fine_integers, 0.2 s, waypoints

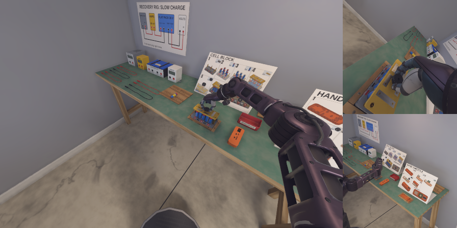R 647 -103 92, 0 -1 -100, 47 88 -1, 21, tips 12 22 104, 22 55 105, 9 57 105, -8 33 51, -18 33 46. Base. Camera 133 12 527, 70 12 -70, 17 -99 0
64678,-10264,9193,7543,30463,-128,2116,1247,2188,10420,2171,5465,10475,872,5663,10486,-846,3335,5107,-1780,3294,4595,0,0,0

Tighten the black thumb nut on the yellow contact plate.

64613,-10263,9216,11851,29070,-29,650,1528,5195,9168,1825,4127,10029,410,4164,9889,-845,3385,4907,-1766,3343,4424,13,2,-1
